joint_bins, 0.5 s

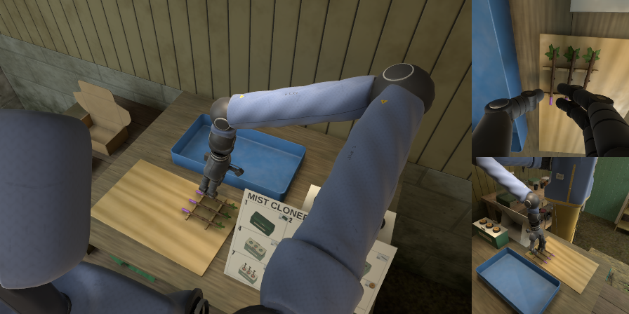R joints 101 26 -117 113 -57 -2 13, 689 -14 101, 7 16 -99, -95 32 -2, 22, tips 0 -23 177, 15 21 178, -15 21 178. Torso joints 797. Base. Camera -39 -230 1068, 67 13 -74, 18 -98 -1

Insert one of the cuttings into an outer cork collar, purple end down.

117 125 127 112 129 146 117 26 128 132 127 128 125 127 128 124 127 128 128 128 128
